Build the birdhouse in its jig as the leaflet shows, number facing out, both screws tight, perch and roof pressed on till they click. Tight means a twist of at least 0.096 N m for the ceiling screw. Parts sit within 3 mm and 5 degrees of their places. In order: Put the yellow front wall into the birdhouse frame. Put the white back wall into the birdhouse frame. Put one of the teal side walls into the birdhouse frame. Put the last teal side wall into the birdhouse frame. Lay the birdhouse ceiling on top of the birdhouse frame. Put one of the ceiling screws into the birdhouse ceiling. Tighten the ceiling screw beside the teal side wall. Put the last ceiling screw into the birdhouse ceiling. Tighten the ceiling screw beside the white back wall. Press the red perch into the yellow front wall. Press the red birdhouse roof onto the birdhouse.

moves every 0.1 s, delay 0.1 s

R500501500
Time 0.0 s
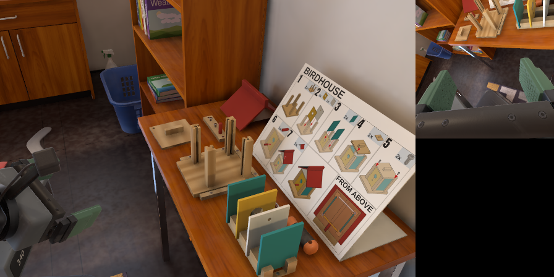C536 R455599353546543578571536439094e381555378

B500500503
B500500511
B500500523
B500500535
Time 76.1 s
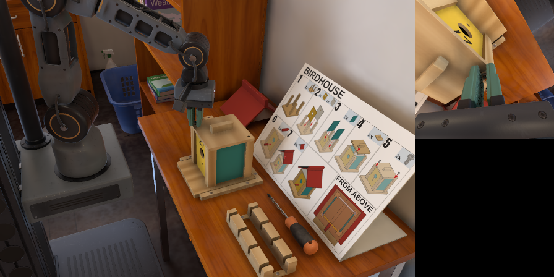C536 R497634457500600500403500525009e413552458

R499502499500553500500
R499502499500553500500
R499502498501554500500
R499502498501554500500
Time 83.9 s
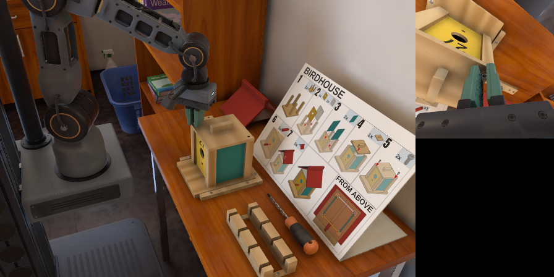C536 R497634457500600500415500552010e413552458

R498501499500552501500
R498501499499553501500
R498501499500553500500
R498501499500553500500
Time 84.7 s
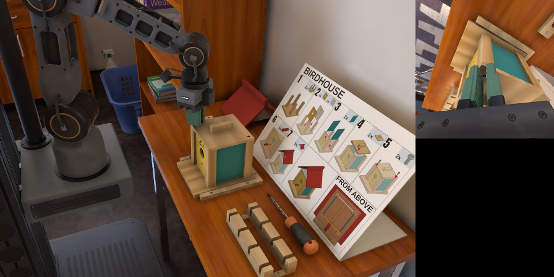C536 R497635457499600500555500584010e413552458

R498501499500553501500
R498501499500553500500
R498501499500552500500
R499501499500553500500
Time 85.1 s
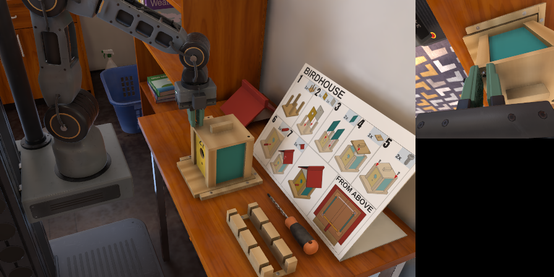C536 R497635457499600500598501518010e413552458

R499501499500553500500
R499501499500552500500
R499501499500552500500
R499501499500551500500
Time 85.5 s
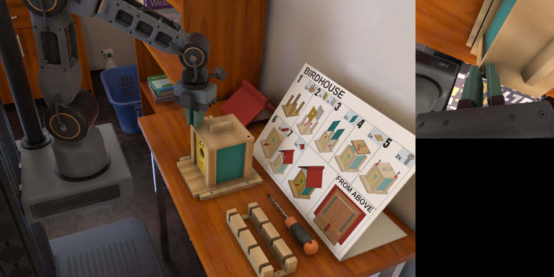C536 R497635457499600500581501442010e413552458

R499501499500545500500
R499501499500533500510
R499501499500518500507
R499501499500506500500
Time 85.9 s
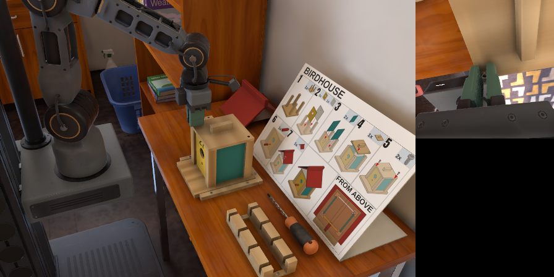C536 R497635457499600501529501404010e413552458

hold
hold
hold
R498500499500498500500
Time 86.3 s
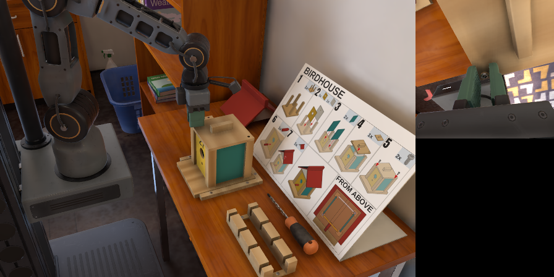C536 R497635457499600500523501403017e414552458

R498500499500487500500
R498500499500473500500
R499501498501460500500
R499501498501452500500
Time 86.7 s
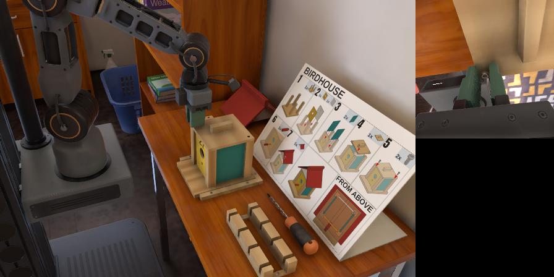C536 R497635457499600500550501414017e414552458

R499500499500449500500
R498500499500447499500
R498500499501447500500
R498500499500447500500
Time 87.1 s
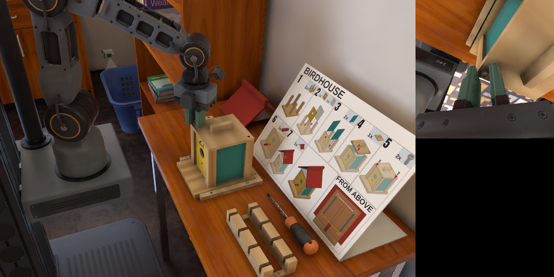C536 R497635457499600500594501465017e414552458

R499501499500447500500
R499501499501447500500
R499500498501447500500
R499500498500447499500
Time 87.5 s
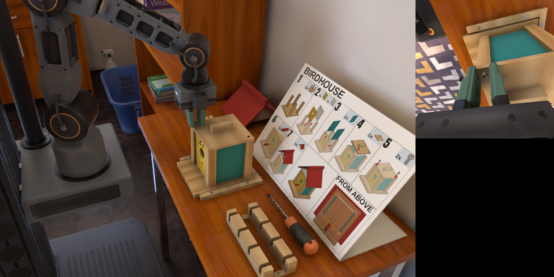C536 R497635457498600500590501543017e414552458

R498500499500447499500
R498500499500447500500
R499500499500448500500
R499501499501448500500
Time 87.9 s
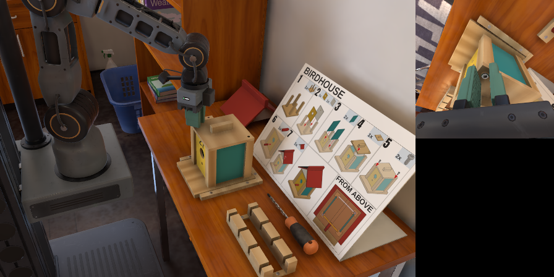C536 R497635457499600500531501595017e413552458

R499501499501447500500
R498500499500447500500
R498500499500447500500
R498500499500447500500
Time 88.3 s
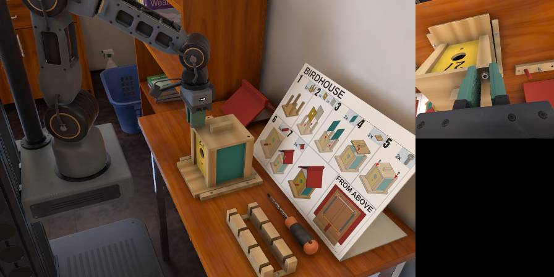C536 R497635457499600500453499588017e414552458

R499500499500448499500
R499500499501448499500
R499501499501447500500
R499501498500447500500
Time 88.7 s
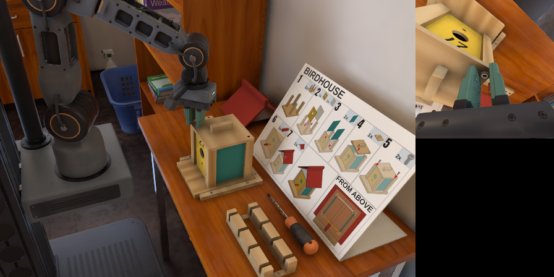C536 R497635457500600500404499528017e413552458

R498500499500447499500
R498500499500447499500
R499500499500447500500
R499500499500449500500
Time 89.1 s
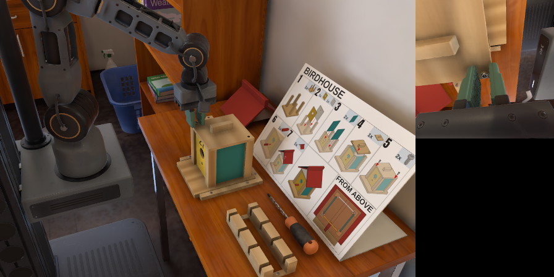C536 R497635457499600500419500441017e413552458

R498501499500456500500
R498501499500466500500
R499500499501481500500
hold
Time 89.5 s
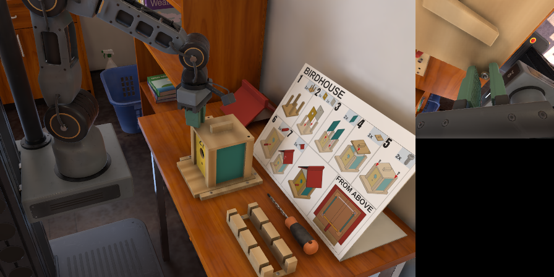C536 R497635457499600500463500407017e414552458

hold
hold
R498501498499500499500
R498501498499500499484
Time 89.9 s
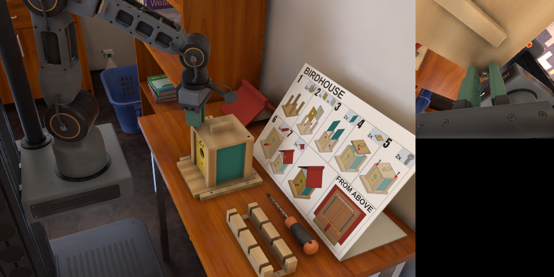C536 R497635457499600501468500405017e414552458

hold
hold
hold
hold
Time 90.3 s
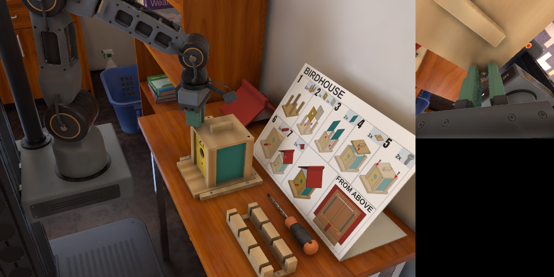C536 R497635457500600500468500405011e413552458

R499500498
R499500498500502500500
R499500498500513500500
R499500498500527500500
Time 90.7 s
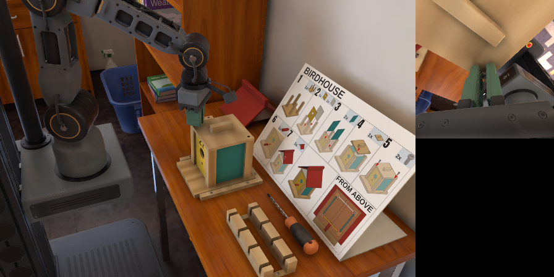C536 R497635457500600500464500407009e413552458

R499500498500540500500
R499500498500549500500
R499500498499553500500
R499500498499553500500
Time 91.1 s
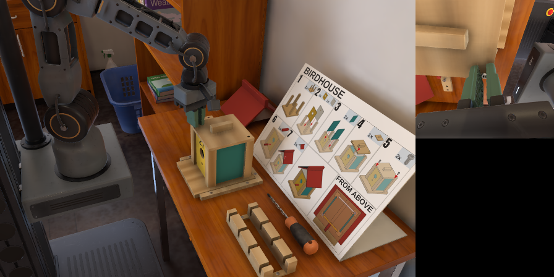C536 R497635457499600500411499455009e413552458

R499501498500553500500
R499501498500552500500
R499501498500552500500
R499501498500553500500
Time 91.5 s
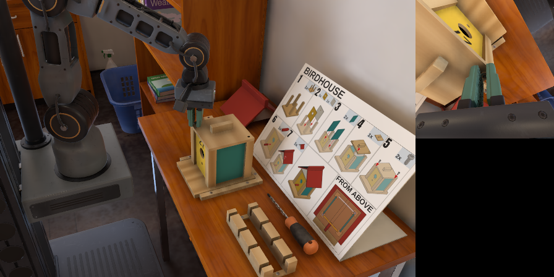C536 R497635457499600500406499533009e414552458

R499501498500553500500
R499501498500553500500
R499501498500553500500
R499501498500553500500
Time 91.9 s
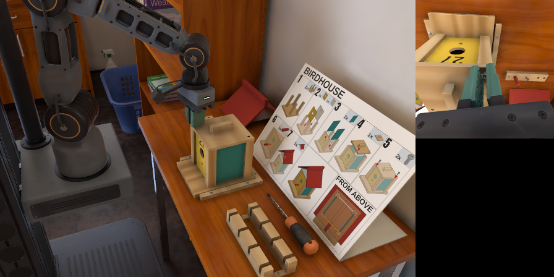C536 R497635457499600500458499591009e414552458

R499501498500553500500
R499501498500553500500
R499501498500553500500
R499501498500553500500
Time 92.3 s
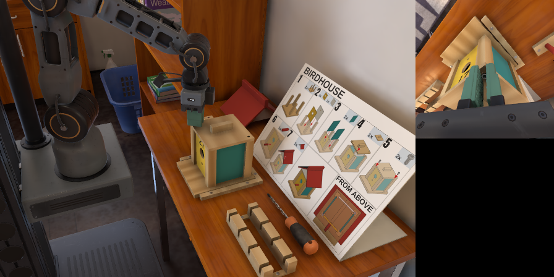C536 R497635457499600501527500596009e414552458

R499501498500553500500
R499501498499553500500
R499501498499553500500
R499501498500553500500
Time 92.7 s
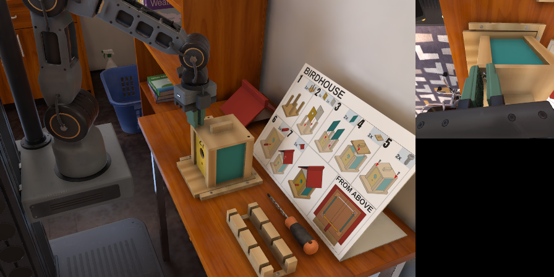C536 R497635457499600500588501547009e414552458

R499501498500553500500
R499501498500553500500
R499501498500553500500
R499501498499553500500
